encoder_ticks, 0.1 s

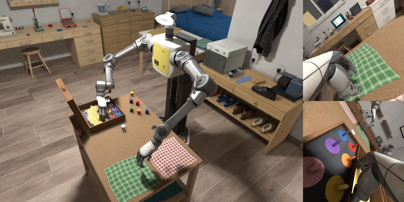R joints 54 35 -70 94 55 -39 -18, 680 -6 25, 35 1 -94, 11 99 5, 104, tips 9 -10 133, 25 113 135, 7 112 135, -12 113 131. L joints 67 85 -107 91 52 -12 58, 642 575 74, 2 0 -100, -100 1 -2, 36, tips 14 -25 134, 25 -77 135, 7 -77 136, -12 -78 131. Torso joints 723. Base. Camera 1041 1199 1054, -46 -66 -59, -83 56 2
2667,2450,1249,3119,2671,1609,1845,104,9,-10,133,25,113,135,7,112,135,-12,113,131,2811,3017,825,3087,2641,1911,2708,36,14,-25,134,25,-77,135,7,-77,136,-12,-78,131,723,0,0,2048

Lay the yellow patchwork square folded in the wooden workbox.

2667,2450,1248,3118,2671,1609,1844,104,9,-10,133,25,112,134,7,113,135,-11,113,131,2788,3005,838,3068,2629,1921,2715,36,14,-25,134,25,-77,135,7,-77,136,-12,-77,131,723,0,0,2048
